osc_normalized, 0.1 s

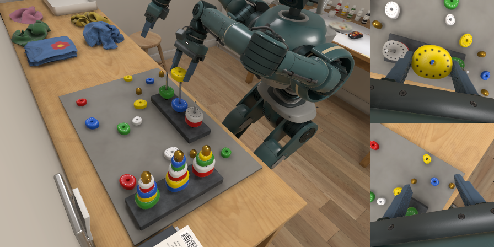R 456 -303 257, 32 -24 -92, -58 -81 1, 77. L 419 -34 212, 39 10 -92, 26 -97 1, 67. Base. Camera 716 672 700, -31 -65 -69, -93 37 6

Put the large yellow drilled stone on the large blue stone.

[0.000, 0.000, 0.000, 0.000, 0.000, 0.000, -0.40, -0.005, 0.000, -0.029, 0.000, 0.000, 0.000, -0.04, 0.000, 0.000, 0.000]
